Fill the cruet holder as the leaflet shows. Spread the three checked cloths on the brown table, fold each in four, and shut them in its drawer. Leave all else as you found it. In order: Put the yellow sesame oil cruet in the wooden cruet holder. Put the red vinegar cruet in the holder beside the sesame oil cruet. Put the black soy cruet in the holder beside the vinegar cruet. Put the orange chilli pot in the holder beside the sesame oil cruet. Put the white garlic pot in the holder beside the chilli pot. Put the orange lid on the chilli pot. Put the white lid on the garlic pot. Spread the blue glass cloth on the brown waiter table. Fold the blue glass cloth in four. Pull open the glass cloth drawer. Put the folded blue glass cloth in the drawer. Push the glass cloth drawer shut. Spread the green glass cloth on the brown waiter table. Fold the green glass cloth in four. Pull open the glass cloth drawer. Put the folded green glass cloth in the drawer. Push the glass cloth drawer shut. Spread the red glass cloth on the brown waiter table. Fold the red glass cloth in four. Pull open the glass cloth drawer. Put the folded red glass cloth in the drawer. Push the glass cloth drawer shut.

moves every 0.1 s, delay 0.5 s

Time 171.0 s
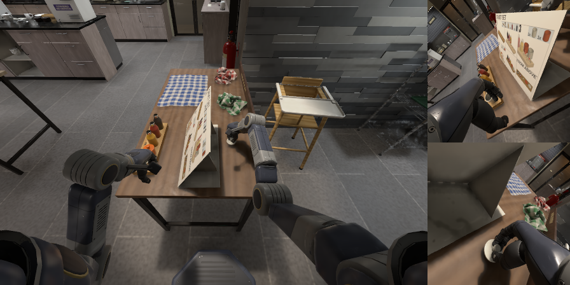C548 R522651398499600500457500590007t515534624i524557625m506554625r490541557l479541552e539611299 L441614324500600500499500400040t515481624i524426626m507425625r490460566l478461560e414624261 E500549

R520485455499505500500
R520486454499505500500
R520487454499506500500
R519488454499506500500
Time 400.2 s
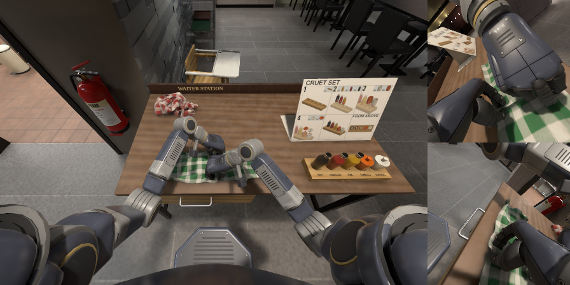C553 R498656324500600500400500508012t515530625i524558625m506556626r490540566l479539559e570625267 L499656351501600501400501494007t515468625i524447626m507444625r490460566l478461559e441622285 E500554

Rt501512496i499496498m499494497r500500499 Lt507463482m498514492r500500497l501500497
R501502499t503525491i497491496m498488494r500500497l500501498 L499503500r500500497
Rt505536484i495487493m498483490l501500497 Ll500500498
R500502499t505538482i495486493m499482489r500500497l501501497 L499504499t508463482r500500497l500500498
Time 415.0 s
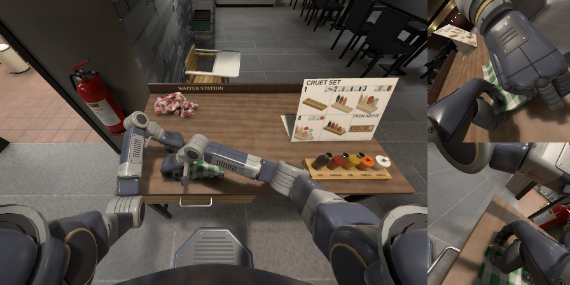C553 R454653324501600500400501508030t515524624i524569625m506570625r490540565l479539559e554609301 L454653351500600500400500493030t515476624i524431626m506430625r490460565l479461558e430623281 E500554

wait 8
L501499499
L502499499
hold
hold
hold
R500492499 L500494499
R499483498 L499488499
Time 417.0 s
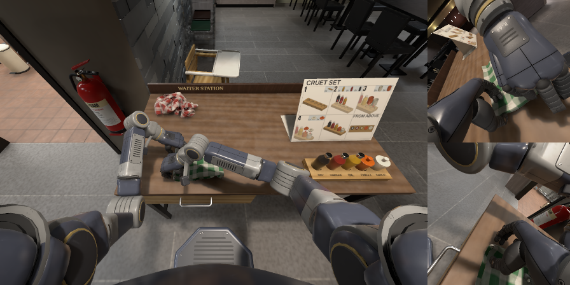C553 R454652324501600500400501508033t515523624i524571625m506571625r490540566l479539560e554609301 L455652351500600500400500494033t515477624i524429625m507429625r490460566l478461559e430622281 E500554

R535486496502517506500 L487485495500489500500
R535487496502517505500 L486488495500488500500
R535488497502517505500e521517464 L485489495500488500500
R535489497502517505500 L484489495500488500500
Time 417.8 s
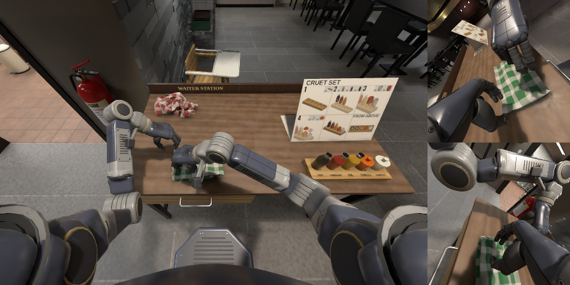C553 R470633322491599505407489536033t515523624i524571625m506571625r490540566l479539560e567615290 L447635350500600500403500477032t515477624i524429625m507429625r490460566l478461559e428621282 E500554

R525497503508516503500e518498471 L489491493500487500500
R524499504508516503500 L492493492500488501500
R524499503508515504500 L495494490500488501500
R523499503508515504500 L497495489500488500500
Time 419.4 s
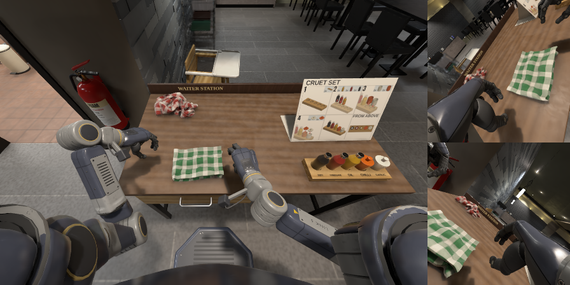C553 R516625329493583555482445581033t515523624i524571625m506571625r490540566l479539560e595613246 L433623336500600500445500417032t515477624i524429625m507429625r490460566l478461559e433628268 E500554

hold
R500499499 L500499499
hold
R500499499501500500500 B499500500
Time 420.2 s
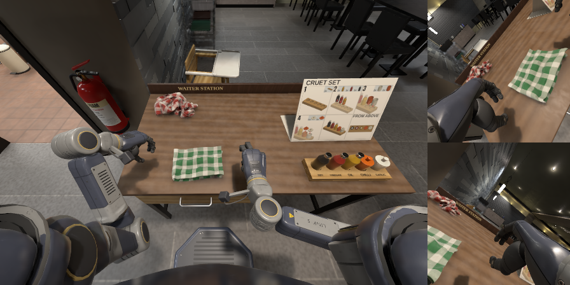C553 R525625331500577564500436577033t515523624i524571625m506571625r490540566l479539560e600609255 L432622332500600499458499409032t515477624i524429625m507429625r490460566l478461559e435629264 E500554

B457520501
L498499497 B451523501
B446525501
B443526501
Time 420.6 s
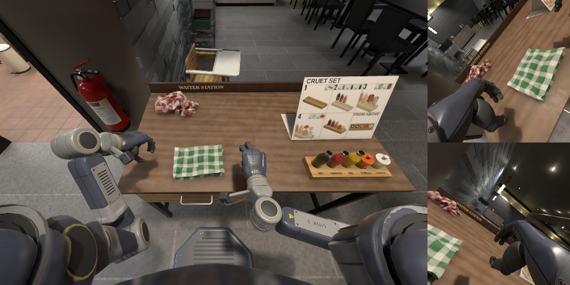C554 R524625330500577564500436577033t515523624i524571625m506571625r490540566l479539560e600609254 L432622331500600499458499409032t515477624i524429625m507429625r490460566l478461559e434628264 E500554

B442527501
B442527500
B444526500
B448525501
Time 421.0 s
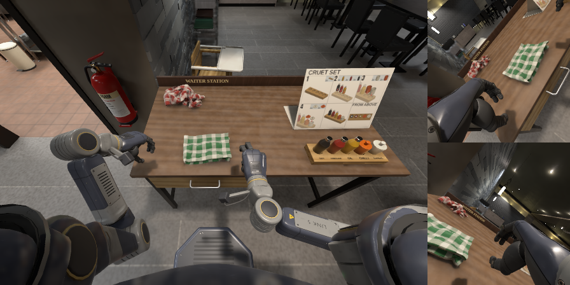C553 R525624331500576565500435576033t515523624i524571625m506571625r490540566l479539560e602609258 L432622331500600500459500409032t515477624i524429625m507429625r490460566l478461559e436629267 E500554

B454522501
B461518501
B469514500
B479510500
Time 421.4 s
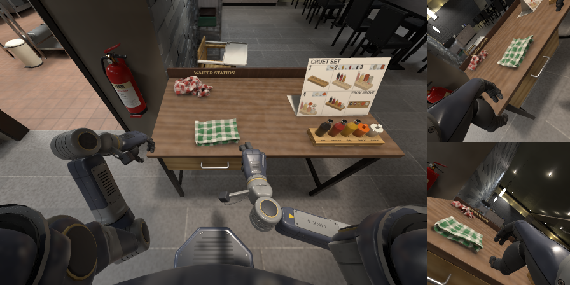C553 R525624331500576565500435576033t515523624i524571625m506571625r490540566l479539560e602609258 L432622332500600500459500409032t515477624i524429625m507429625r490460566l478461559e437629267 E500554

B489505500
hold
hold
hold
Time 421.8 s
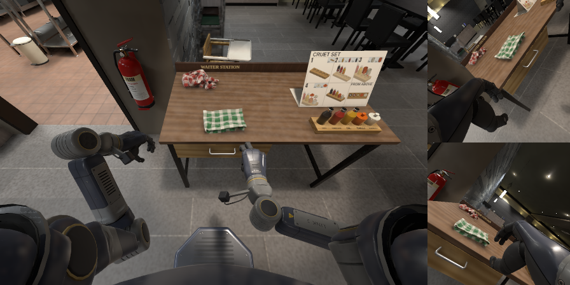C553 R525624331500576565500435576033t515523624i524571625m506571625r490540566l479539560e602609257 L432622332500600500459500409032t515477624i524429625m507429625r490460566l478461559e437629267 E500554

hold
hold
hold
Le505500503
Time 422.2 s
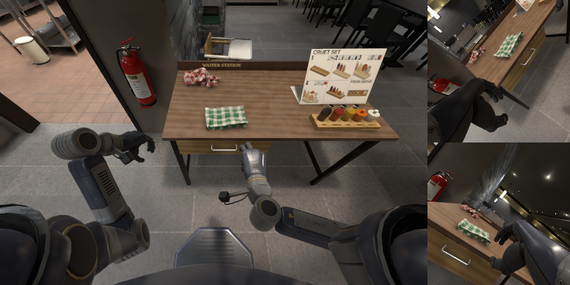C553 R525624331500576565500435576033t515523624i524571625m506571625r490540566l479539560e600609255 L432622332500600500459500409032t515477624i524429625m507429625r490460566l478461559e435629264 E500554

Le510500505
Le512500506
Le512499506
L500499499e512499506
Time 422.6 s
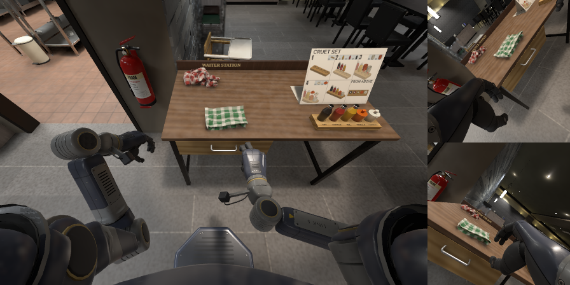C553 R525624331500576565500435576033t515523624i524571625m506571625r490540566l479539560e600609255 L432622332500600500459500409032t515477624i524429625m507429625r490460566l478461559e435629264 E500554

Le512499506
Le513499507
Le513498507
Le514498507
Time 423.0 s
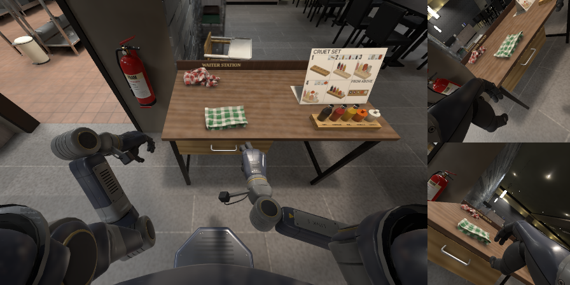C553 R525624331500576565500435576033t515523624i524571625m506571625r490540566l479539560e600609255 L432622332500600500459500409032t515477624i524429625m507429625r490460566l478461559e439629266 E500554

Le515497508
Le516496509
Le517495510
Le518495510
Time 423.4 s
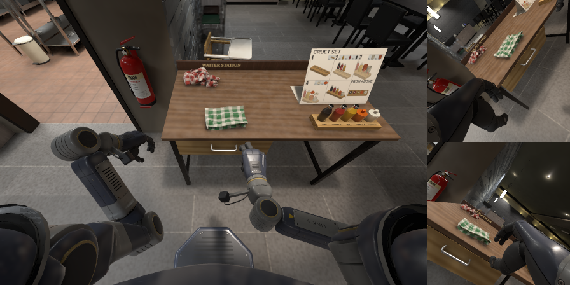C553 R525625331500576565500435576033t515523624i524571625m506571625r490540566l479539560e600609255 L432622332500600500459500409032t515477624i524429625m507429625r490460566l478461559e444628268 E500554

R500500500t500494500i500507500m500507500 L502500499501500500500t500499500e517495506
R501500503499499500500 L506503500502499499500t500491498i499503500m500504499r500500499l500500499e510501493
R502500507497498499500m500505500 L512507501505498499500t500498500i500502500m500502500r500500501l501500500e501507474
R502499511495497499500 L519512501508497498500t500491498i500504499m500504499r500500499l501500499e489513450
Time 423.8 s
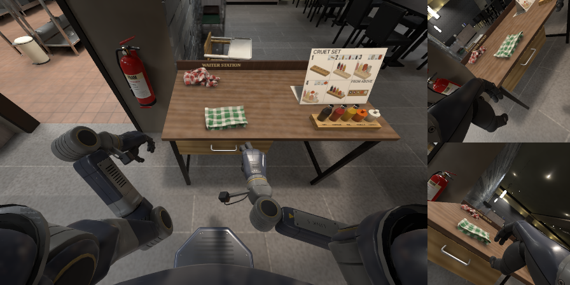C553 R525625331500576565500435576033t515523624i524571625m506571625r490540566l479539560e600609255 L432622332500600500459500409032t515477624i524429625m507429625r490460566l478461559e451627272 E500554

R503499515494497499500 L525515502510496498500t500503501i500499501m500500501r500499500l501500500
R504499516494497498500 L527516503511495498500i500500501r500500501l500500501
R504500517494496498500 L528516503512495497500r500500501
R504500519493496499500 L530518503513495496500e440486442
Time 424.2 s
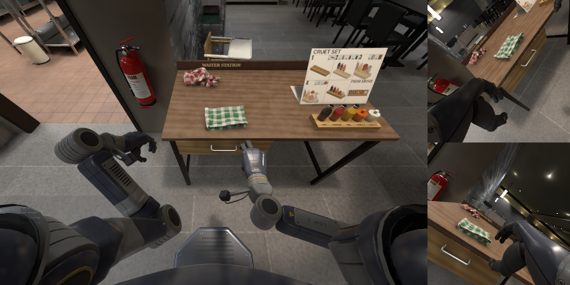C553 R525625332500577564499436577044t515518624i524577625m506577625r490540566l479539560e600609255 L434623332501600502460502409026t515472623i523431625m507431625r490460565l478461559e457626272 E500554

R504499520492496499500 L533521504514495496500
R504500521492495498500 L535522504514495496500
R505500521493495498500 L536522503514495496500
R505500520493495499500 L535521503514495496500
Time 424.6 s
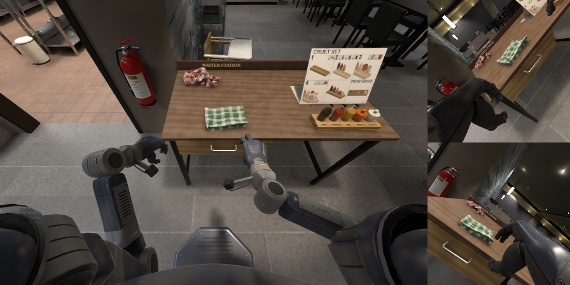C553 R526625339499583556494444583046t515517624i524577625m506577625r490540566l479539560e600608256 L445630335502599517466517408027t515474624i523431626m507432626r490460566l479461559e445630246 E500554

R505500520492496499500 L534520502514495496500
R504499517493496499500 L530517502513496497500
R503499514495497499500 L525514503510497497500
R502500512496497499500 L522512503509497498500
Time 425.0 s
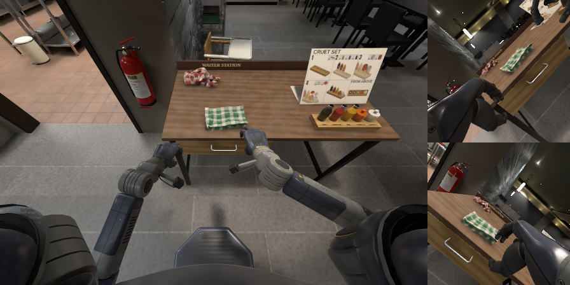C553 R528625347498588547488453588046t515517624i524577625m506577625r490540566l479539560e602605263 L457637337505594534473534410028t515475624i524432626m507432626r490460566l479461560e424624227 E500554

R502500512495497499500 L520512502509497498500
R502499512495498499500 L520512502508498498500e515502501
R502499511496498499500 L520511502507498498500e503504509
R502500511496497499500 L519510502508497498500
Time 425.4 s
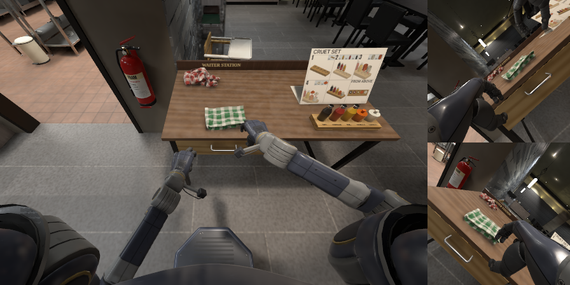C553 R530626356496594535480465592046t515517624i524577625m506577625r490540566l479539560e605598273 L473647339507584554482554418028t515475624i524432626m507432626r490460566l479461560e428623221 E500554

R502500514495497499500 L522514504510496497500
R503500518494496498500e500476520 L528518506512496496500
R504500521492495498500 L530519511512496497500
R505500521492495498500 L527519517510496498500
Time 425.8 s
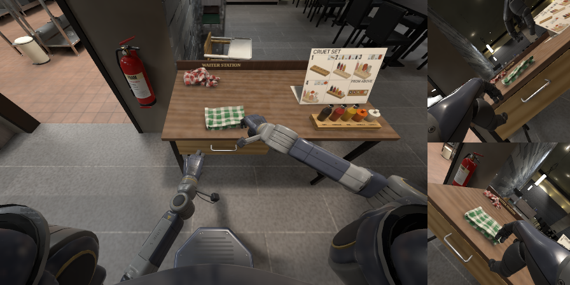C553 R531626362496596528476472593046t515517624i524577625m506577625r490540566l479539560e606592280 L482652341506577563487564424028t515475624i524432626m507432626r490460566l479461560e437624220 E500554

R504500521492496498500 L523521523507497499500
R504500521492496499500 L519522527506497499500
R503499519493496499500 L515519527504497500500
R502499516495496499500 L512516524503498500500
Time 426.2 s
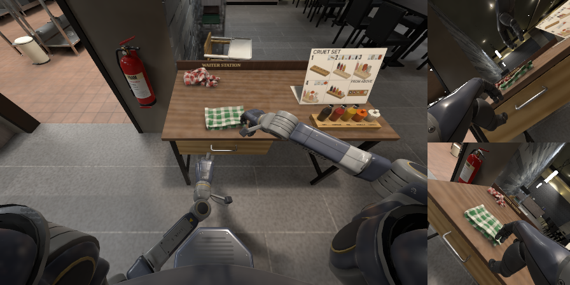C553 R533627369497598519470481594046t515517624i524577625m506577625r490540566l479539560e607584287 L493659344505566575494575434028t515475624i524432626m507432626r490460566l479461560e435627231 E500554

R501499510496497499500 L508512517502499500500
R501499506497499499500 L505508510501499500500
R500499503 L503504504
R499499500 L500501501500500500500
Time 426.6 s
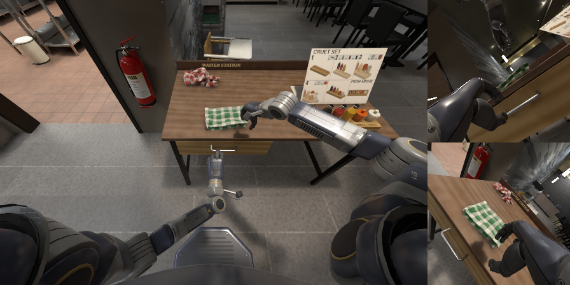C553 R535627378499600506464494593046t515517624i524577625m506577625r490540566l479539560e604574296 L504668355503557582499582443028t515475624i524432626m507432626r490460566l479461560e441630254 E500554

hold
hold
R499499499500499500500
Re500497501
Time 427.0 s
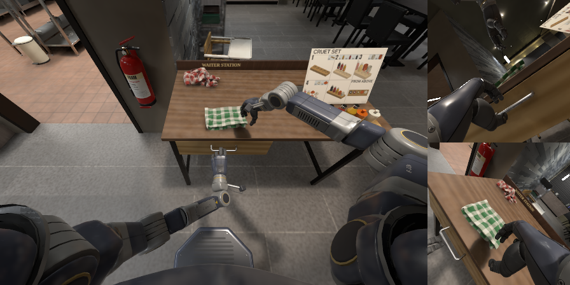C553 R536627382500600500461500592046t515517624i524577625m506577625r490540566l479539560e600572300 L507673362501554584500584446028t515475624i524432626m507432626r490460566l479461560e449628268 E500554

R499499499500500500500
hold
L500500500
L500501503
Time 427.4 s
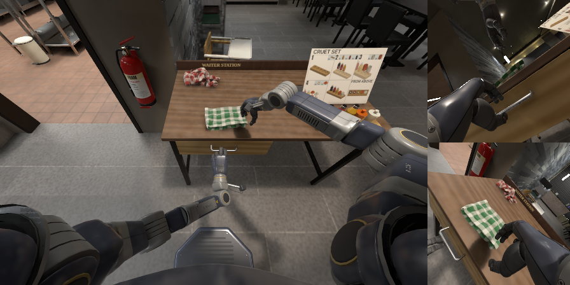C553 R536627382500600500461500592046t515517624i524577625m506577625r490540566l479539560e600572300 L507673362501554584500584446028t515475624i524432626m507432626r490460566l479461560e450628269 E500554

L499503507
L499506510501500500500
L500508513
L501507514
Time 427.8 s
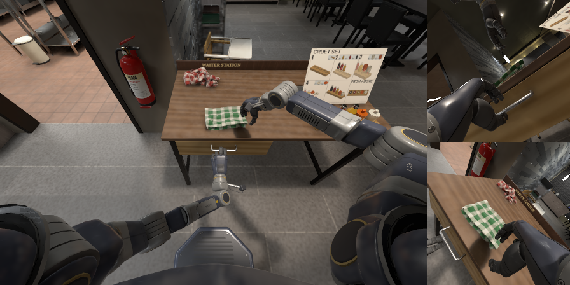C553 R536627382500600500460500592046t515517624i524577625m506577625r490540566l479539560e600571301 L507673362501554584500584446028t515475624i524432626m507432626r490460566l479461560e450628269 E500554

L500506512
L499505509
L499502505
L499500501
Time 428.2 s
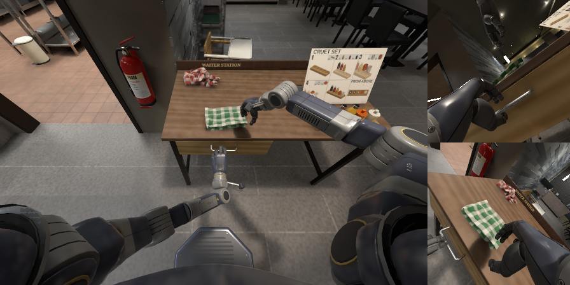C553 R536627382500600500460500592046t515517624i524577625m506577625r490540566l479539560e600571301 L507675366501554584499584446028t515475624i524432626m507432626r490460566l479461560e452626272 E500554

hold
hold
hold
hold
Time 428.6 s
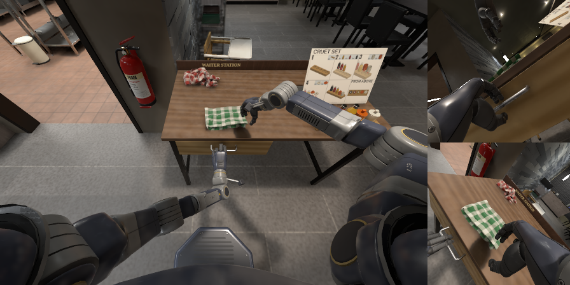C553 R536627382500600500460500592046t515517624i524577625m506577625r490540566l479539560e600571300 L508678371501553585499585447028t515475624i524432626m507432626r490460566l479461560e459623278 E500554

L499499500
L498499500
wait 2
Lt500498500i500503500m500502500
Lt500495500i500506500m500506500
Lt500495500i500506500
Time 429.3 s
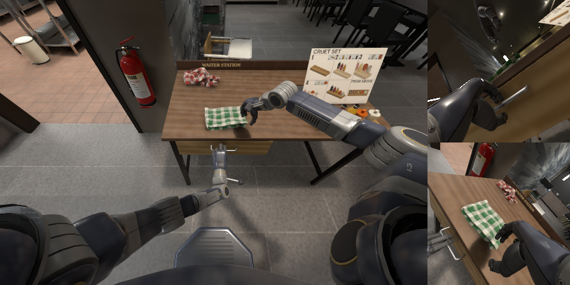C553 R536627382500600500460500592046t515517624i524577625m506577625r490540566l479539560e600571301 L508678371501554584499584446028t515475624i524432626m507432626r490460566l479461560e460622279 E500554

Lt500495500i500506500m500506500
Lt500496500i500506500m500506500
Lt500496500i500506500m500506500
Lt500496500i500507500m500506500
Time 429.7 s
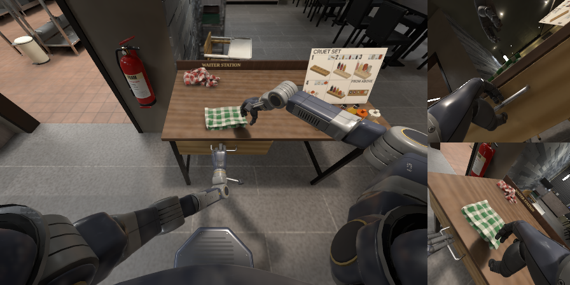C553 R536627382500600500460500592046t515517624i524577625m506577625r490540566l479539560e600571301 L507678371501554584499584446025t515474624i524434626m507433626r490460566l479461560e460622279 E500554

Lt500496500i500507500m500506500
Lt499495500i500504499m500506499
Lt499497500i499502499m500502499
Lt501488496i497510496m499506497r500500499l500500499
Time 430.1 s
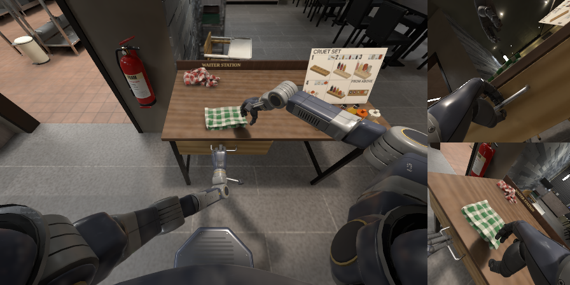C553 R536627382500600500460500592046t515517624i524577625m506577625r490540566l479539560e600571301 L507678371501554584499584446011t515467624i524442626m507441626r490460566l479461560e460622279 E500554

Lt504472487i496517493m498512493r500500497l500500497
Lt506460477i494523488m498519488
Lt506460476i493523488r500500497l501500497
Lr500500497
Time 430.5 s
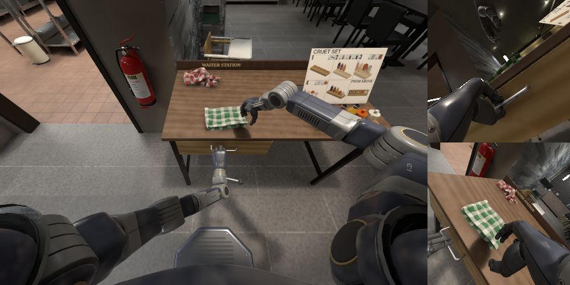C553 R536627382500600500460500592046t515517624i524577625m506577625r490540566l479539560e600571301 L507678371501553585500585447003t515464625i524446627m507447626r490460566l479461560e460622279 E500554

Lt504465479m499514490r500500497l501499498
R499498497 Li493522488m499512492r500500497l500499498
hold
Lt504466480r500499497l500500498
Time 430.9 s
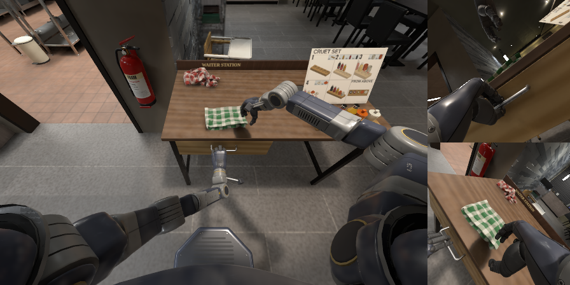C553 R536627382500600500460500592046t515517624i524577625m506577625r490540566l479539560e600571300 L507679372501554584500584446000t516460623i525448626m505451624r490460563l479461557e460622279 E500554

hold
Lr500499498l500499498
hold
hold
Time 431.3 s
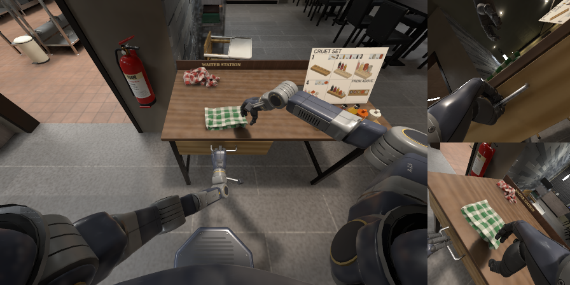C554 R536627382500600500460500592046t515517624i524577625m506577625r490540566l479539560e600571299 L507679371501554584500584446000t516458622i524449626m506452623r490460560l479460554e461622278 E500554

L500495492r499499499l500499499
L500495489
L500495486i493521489m498514490r500499499
L500495482
L500495479
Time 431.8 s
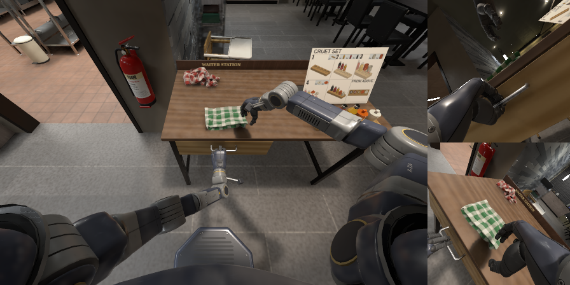C554 R536627382500600500460500592046t515517624i524577625m506577625r490540566l479539560e600571299 L507679371501554584500584446000t516458622i524449625m506452623r490459557l478459552e461622278 E500554

L500495477
L501495474
L501495472
L500495470
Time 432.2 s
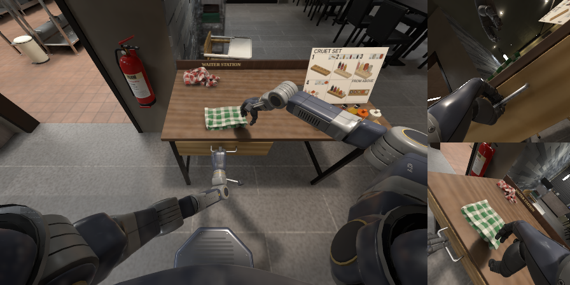C554 R536627382500600500460500592046t515517624i524577625m506577625r490540566l479539560e600571299 L507679369501554584500584446000t517458622i524449625m506452623r490458556l478458551e459623277 E500554

L500495470
L500495470
L500495470
L500495470
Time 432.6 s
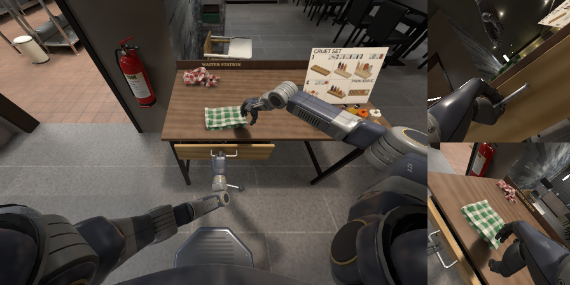C554 R536627382500600500460500592046t515517624i524577625m506577625r490540566l479539560e600571299 L507679363500554584500584446000t517458622i525449625m506452623r490458556l478458551e455625272 E500554

L500495470
L500495470
L500495470
L500495470
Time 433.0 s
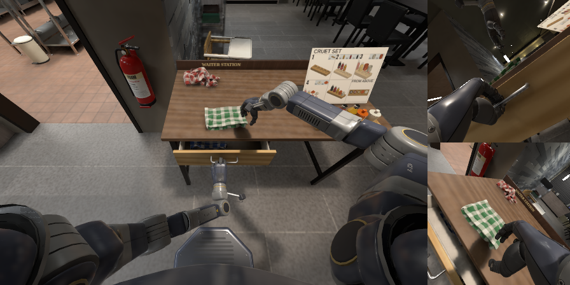C554 R536627382500600500460500592046t515517624i524577625m506577625r490540566l479539560e600571299 L506679353501554584500584446000t517458622i525449625m506452623r490458556l478458551e450628266 E500554

L500495470
L500495469
L500495469
L500495470
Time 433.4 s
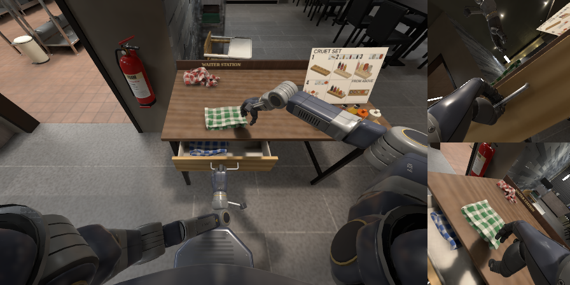C554 R536627382500600500460500592046t515517624i524577625m506577625r490540566l479539560e600571299 L506679344500554584500584446000t517458622i525449625m506452623r490458556l478458551e447629261 E500554

L500495470
L500495469
L500495469
L500495470
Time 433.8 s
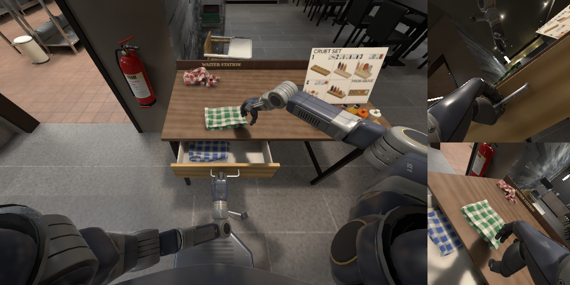C554 R536627382500600500460500592046t515517624i524577625m506577625r490540566l479539560e600571299 L506679332500554584500584446000t517458622i525449625m506452623r490458556l478458551e445630257 E500554

L500495470
L500495469
L500495469
L500495469
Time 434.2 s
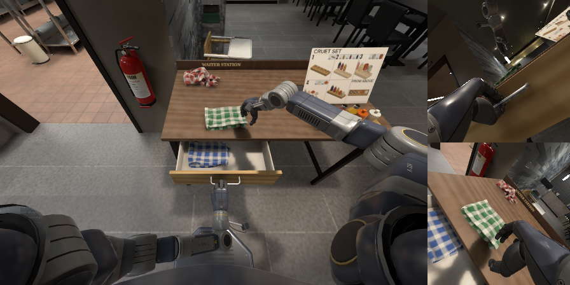C554 R536627382500600500460500592046t515517624i524577625m506577625r490540566l479539560e600571300 L506679323500554584499584446000t517458622i525449625m506452623r490458556l478458551e443630254 E500554

L499495470
L499495470
L500495470
L500495469
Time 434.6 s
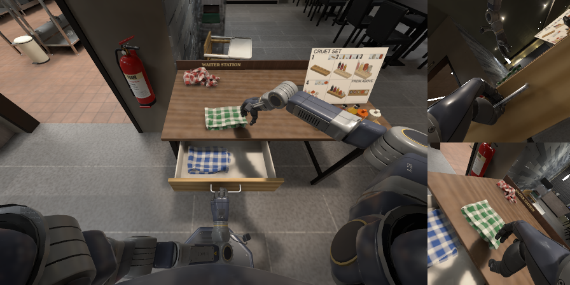C554 R536627382500600500460500592046t515517624i524577625m506577625r490540566l479539560e600571300 L506679313500554584499584446000t517458622i525449625m506452623r490458556l478458551e442630253 E500554

L499495470
L499495472
L500495474
L499495477
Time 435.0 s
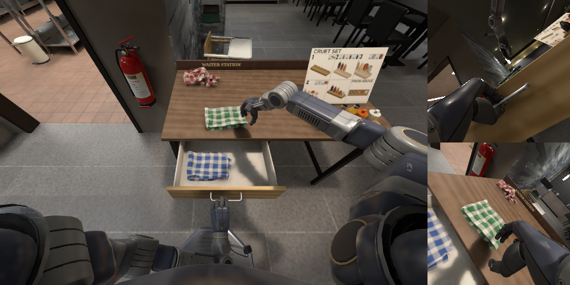C553 R536627382500600500460500592046t515517624i524577625m506577625r490540566l479539560e600571300 L506679303500554584499584446000t517458622i525449625m506452623r490458556l478458551e442630254 E500554

L499495480
L499495483
L499495486
hold
